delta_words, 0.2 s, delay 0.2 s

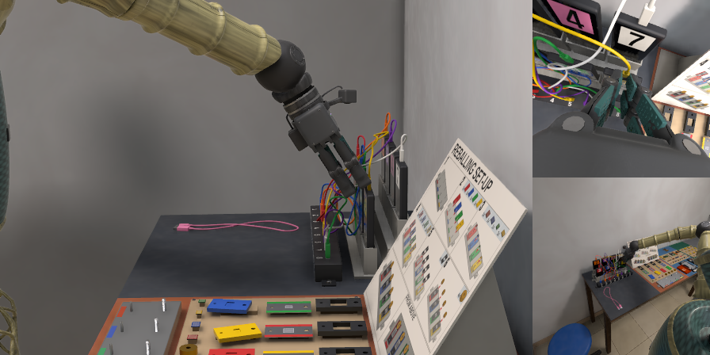R 138 361 1463, 52 85 -2, -3 -1 -100, 10. Base. Camera 521, -1 23 97, 100 3 0

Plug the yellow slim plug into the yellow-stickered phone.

R left 1 down 5 tipleft 2 close 10 B500500500
